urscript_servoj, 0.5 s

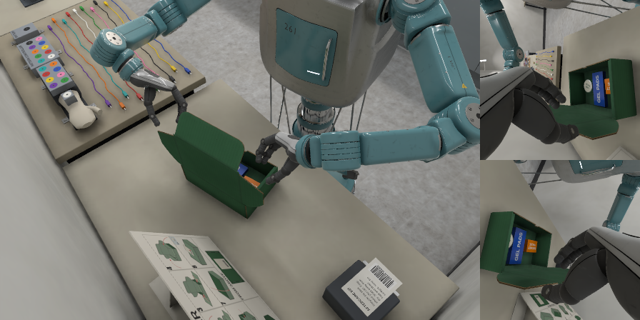R joints 67 30 -41 73 103 -91 -119, 551 -131 1030, 42 48 -77, -76 65 -1, 42, tips 15 18 124, 21 75 125, 4 75 126. L joints 68 50 -54 94 112 -71 -105, 515 172 1032, 49 -36 -80, 58 81 -1, 42, tips 15 -19 125, 21 -75 125, 4 -75 125. Torso joints 326. Base. Camera 864 461 1700, -40 -43 -81, -65 75 -8
servoj([1.1626, 0.5266, -0.7138, 1.2741, 1.7964, -1.5851, -2.0750]) # right
rq_move(145) # right
set_thumb([0.015, 0.018, 0.124]) # right
set_index([0.021, 0.075, 0.125]) # right
set_middle([0.004, 0.075, 0.126]) # right
servoj([1.1872, 0.8716, -0.9494, 1.6326, 1.9599, -1.2437, -1.8241]) # left
rq_move(145) # left
set_thumb([0.015, -0.019, 0.125]) # left
set_index([0.021, -0.075, 0.125]) # left
set_middle([0.004, -0.075, 0.125]) # left
set_torso([0.326])
set_base([0.000, 0.000, 0.0000])

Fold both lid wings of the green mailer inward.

servoj([1.1619, 0.5150, -0.7187, 1.2571, 1.7884, -1.5791, -2.0845]) # right
set_index([0.022, 0.075, 0.125]) # right
servoj([1.2094, 0.7708, -0.9470, 1.4642, 1.9853, -1.3366, -2.0009]) # left
rq_move(144) # left
set_thumb([0.015, -0.018, 0.125]) # left
set_middle([0.004, -0.076, 0.125]) # left
set_base([0.000, 0.000, 0.0001])
